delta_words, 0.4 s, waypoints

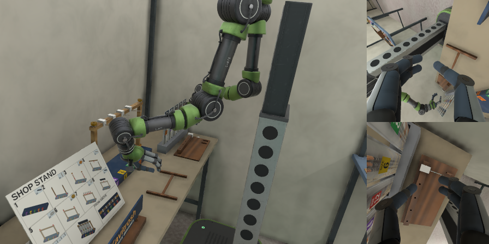R 123 654 1722, 13 97 19, 98 -16 14, 43, tips 0 -30 145, 12 29 147, -12 29 146. L -56 578 971, 75 61 26, -66 66 35, 22, tips 0 20 145, 12 -19 147, -12 -19 146. Base. Camera 794, 4 36 93, 99 -10 0

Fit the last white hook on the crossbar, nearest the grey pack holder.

R right 4 down 61 away 31 tipnear 9 cw 26 tipleft 8 close 1t500501500i500500500m500499500 L right 0 tipaway 0 close 1t500500500i500500500m500500500 B500500500
